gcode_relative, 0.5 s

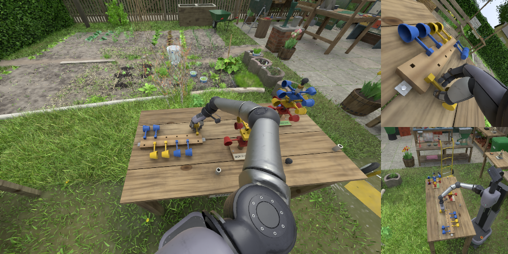R 506 -344 41, -7 5 -100, 47 88 1, 17, tips 13 25 104, 20 54 105, 5 55 105, -8 34 56. Base. Head -33 50. Camera 116 -45 645, 54 -35 -77, -54 -84 0

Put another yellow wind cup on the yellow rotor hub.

G91 G1 X0.4 Y0.7 Z0.3 A0.0 B0.0 C0.0 S7.4
M100 (thumb) 0.3 4.6 1.0
M100 (index) -0.6 -5.9 0.4
M100 (middle) 0.0 -5.8 -0.1
M100 (ring) 0.0 0.0 -1.1
